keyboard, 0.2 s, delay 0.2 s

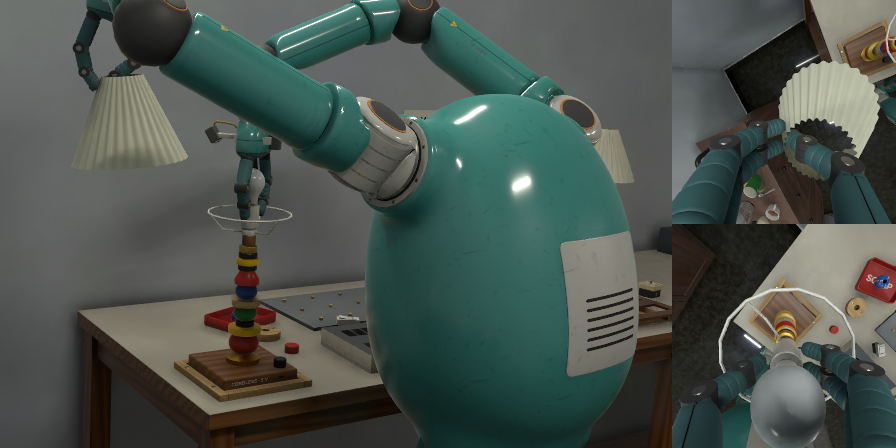R -123 303 1616, -1 100 0, 21 0 98, 36, tips 0 -27 146, 12 26 147, -12 26 147. L -335 98 1444, -22 98 -2, 97 22 9, 0, tips 0 8 145, 12 -6 147, -12 -6 147. Base. Camera 601, 1 19 98, 100 -7 0

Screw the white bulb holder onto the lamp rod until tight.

R> d1 q24
